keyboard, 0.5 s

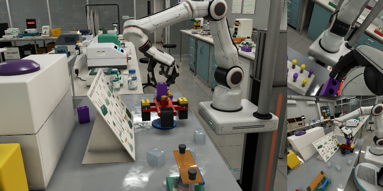R 81 336 1226, -1 99 15, 100 0 9, 43, tips 21 33 176, 33 98 178, 9 97 178, -14 61 79, -31 59 72. Base. Camera 1374, -1 31 95, 100 2 0

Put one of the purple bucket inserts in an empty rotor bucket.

> f51 x15
